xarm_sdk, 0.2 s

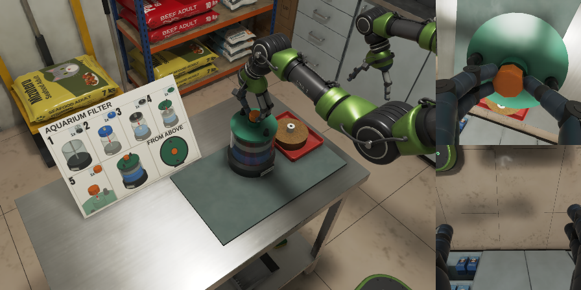R 606 -311 138, 0 0 -100, 100 0 0, 126, tips 0 -75 146, 12 74 147, -12 74 147. L 705 172 222, -17 -2 -98, 98 9 -18, 28, tips 0 25 145, 12 -20 147, -12 -22 146. Base. Camera 165 779 966, 51 -44 -74, -65 -76 0
right.set_servo_cartesian([605.9, -311.5, 137.8, -180.0, 0.0, 90.0])
right.set_gripper_position(850)
right.move_thumb(0.0, -74.8, 145.6)
right.move_index(11.5, 73.6, 146.7)
right.move_middle(-11.5, 73.6, 146.7)
left.set_servo_cartesian([704.7, 172.1, 222.3, -169.9, 0.0, 95.3])
left.set_gripper_position(191)
left.move_thumb(0.0, 24.5, 145.2)
left.move_index(11.5, -20.2, 146.7)
left.move_middle(-11.5, -21.5, 146.4)
base.move(0.0, 0.0, 0.0)

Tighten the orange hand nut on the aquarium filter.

right.set_servo_cartesian([605.7, -311.5, 137.9, -180.0, 0.0, 90.0])
left.set_servo_cartesian([704.7, 171.4, 222.3, -169.9, 0.0, 103.8])
left.set_gripper_position(211)
left.move_thumb(0.0, 26.5, 145.2)
left.move_index(11.5, -22.2, 146.7)
left.move_middle(-11.5, -23.6, 146.4)
base.move(0.1, 0.0, 0.0)
